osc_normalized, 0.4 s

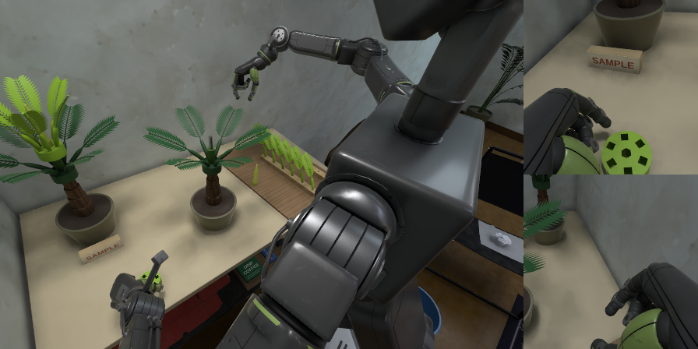R 563 -249 357, -22 33 -92, 85 53 -1, 16, tips 15 26 124, 16 69 125, 7 44 74, -10 40 66, -21 39 60. L 426 313 43, 20 -46 -87, -92 -38 -1, 46, tips 15 -5 124, 15 -89 126, 6 -43 75, -10 -40 66, -22 -39 59. Base. Camera 28 416 745, 40 -64 -66, -80 -60 9

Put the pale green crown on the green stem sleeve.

[0.000, 0.000, 0.000, 0.000, 0.000, 0.000, 0.67, 0.000, 0.000, 0.000, 0.000, 0.000, 0.000, 0.000, 0.000, 0.000, 0.000, 0.000, 0.000, 0.000, 0.000, 0.000, 0.023, -0.057, -0.108, 0.000, 0.000, 0.000, 0.03, 0.000, 0.000, 0.000, 0.000, 0.000, 0.000, 0.000, 0.000, 0.000, 0.000, 0.000, 0.000, 0.000, 0.000, 0.000, 0.000, 0.000, 0.000]
